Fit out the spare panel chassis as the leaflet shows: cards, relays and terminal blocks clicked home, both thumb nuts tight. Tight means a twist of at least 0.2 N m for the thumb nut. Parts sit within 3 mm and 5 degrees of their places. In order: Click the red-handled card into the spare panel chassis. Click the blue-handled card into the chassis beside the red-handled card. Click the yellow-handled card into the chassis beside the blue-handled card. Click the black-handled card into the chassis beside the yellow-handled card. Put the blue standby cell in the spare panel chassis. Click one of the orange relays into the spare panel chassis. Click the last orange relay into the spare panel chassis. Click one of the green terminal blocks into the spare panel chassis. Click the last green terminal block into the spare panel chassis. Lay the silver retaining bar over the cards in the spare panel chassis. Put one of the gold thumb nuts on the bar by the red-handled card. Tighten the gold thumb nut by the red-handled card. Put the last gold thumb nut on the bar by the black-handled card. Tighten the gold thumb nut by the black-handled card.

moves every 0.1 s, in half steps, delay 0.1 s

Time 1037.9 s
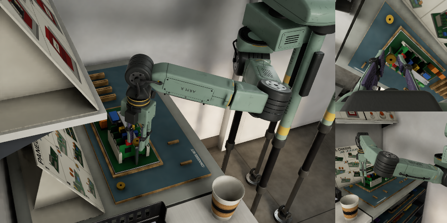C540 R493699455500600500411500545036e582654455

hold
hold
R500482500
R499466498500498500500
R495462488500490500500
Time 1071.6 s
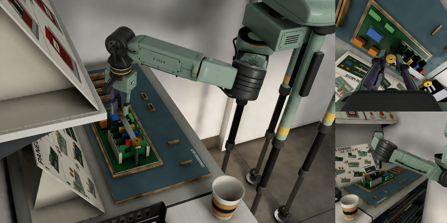C540 R477699489500600500588500453023e563644462

R499500502500596500500
R499500502500616500500
R499500502500618500500
R499500502500618500500
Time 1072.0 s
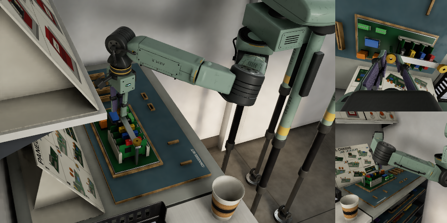C540 R477699489500600500551500414023e562648461

R499500502500616500500e490536491
R500500500500618500500
R500500500501616498500e498504499
R500500500501618498500
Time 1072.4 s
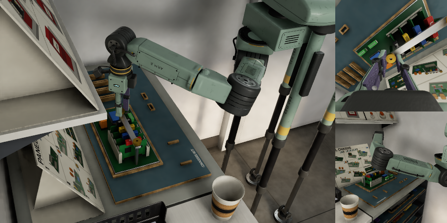C540 R477699489500600500469500405023e561655459

R498500499500616500500
R498500499500618500500e500498500
R498500499500616500500e503486503
R498500499500616500500
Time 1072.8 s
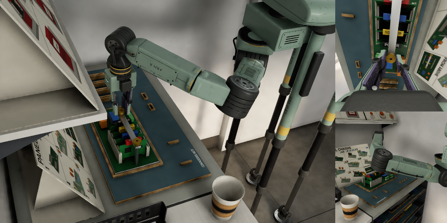C540 R477699489500600500404500471023e561655459

R498500499500612500500e500502500
R498500499499602502500e501490502
R498500499499588502500
R498500499500568500500
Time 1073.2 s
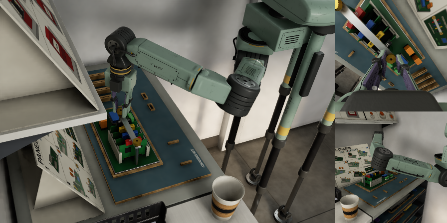C540 R477699489500600500408500538023e561655459

R496500499500556500500
R498500499500542500500
R498500501499532502500
R498500501499522502500
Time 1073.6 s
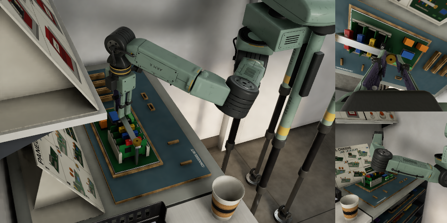C540 R477699489500600500433500574023e560657459

R498500501500514500500
R498500499500506500500
hold
hold
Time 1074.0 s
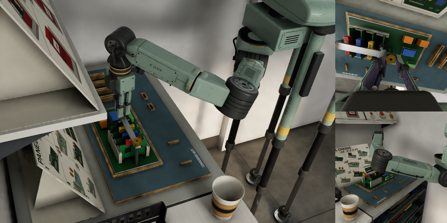C540 R477699489500600500440500580023e560657459

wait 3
R499500502
hold
hold
R500500500500506500500
R500500500500520500500
R500500500500530500500
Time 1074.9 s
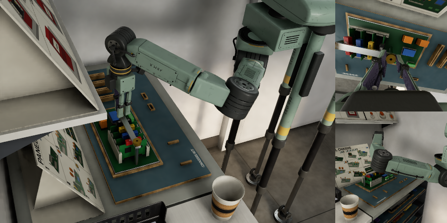C540 R477699489500600500441500581023e560657459

R498500499500528500500
R500500500500520500500
R500500500500514500500
R500500500500494500500
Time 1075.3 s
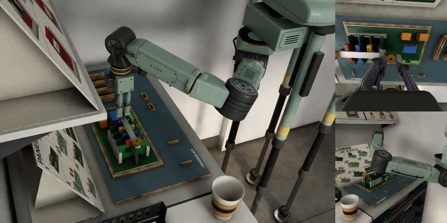C540 R478699489500600500456500590023e560658459

hold
hold
hold
hold
R500500500500500500514
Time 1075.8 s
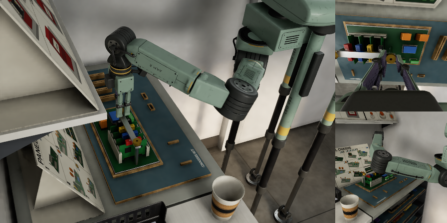C540 R477699489500600500454500589023e560658459

R500500500500500500513
hold
hold
hold
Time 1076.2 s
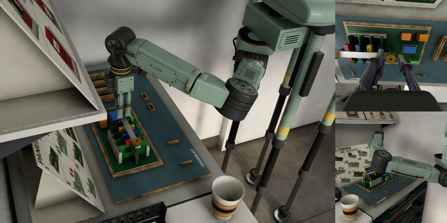C540 R477699489500600500454500589036e560658459

hold
hold
R500500500500498500500
R500500500500496500500
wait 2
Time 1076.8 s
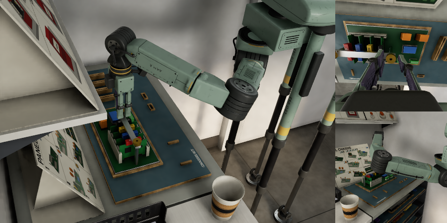C540 R477699489500600500453500588036e560658459

hold
hold
R498500499
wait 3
R500500500500500500464
hold
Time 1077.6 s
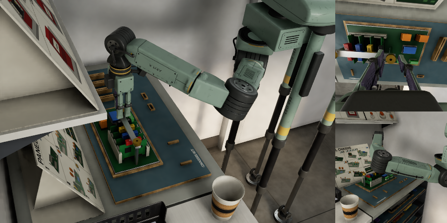C540 R477699489500600500453500588036e559658459

hold
hold
hold
hold
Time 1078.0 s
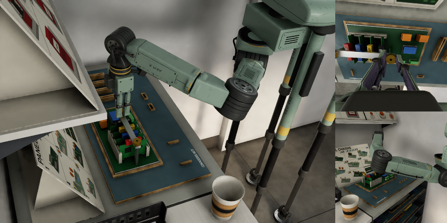C540 R477699489500600500453500588023e559658459

hold
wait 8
R500500500500504500500
R500500500500512500500
R500500500500520500500
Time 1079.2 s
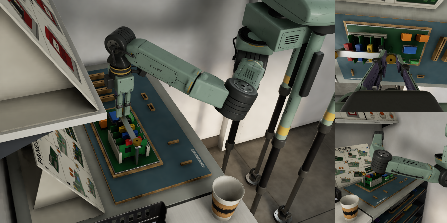C540 R477699489500600500454500589023e559658459

R500500500500522500500
R500500500500522500500
R500500500500518500500
R500500500500512500500
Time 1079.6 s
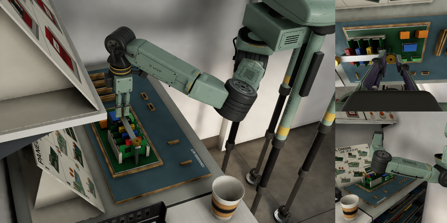C540 R477699489500600500466500594023e559659459

R500500500500508500500
R500500500500508500500
R498500499500508500500
R500500500500508500500
